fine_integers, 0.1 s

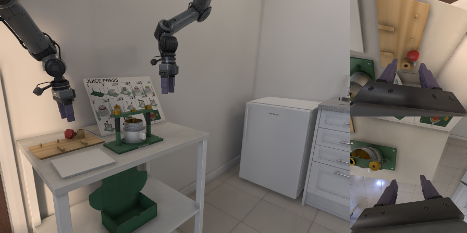R 240 -193 218, 0 0 -100, 34 -94 0, 60. L 456 190 114, 4 -12 -99, 100 2 4, 57. Base. Camera -475 495 334, 68 -70 -24, -72 -70 1
23964,-19332,21762,-30925,-5462,16,6019,45608,19029,11392,21171,21611,-891,5716,0,0,0

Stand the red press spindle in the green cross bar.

24007,-19314,21765,-30924,-5452,9,6019,46729,19645,10900,18309,24057,-1132,5715,1,-8,2
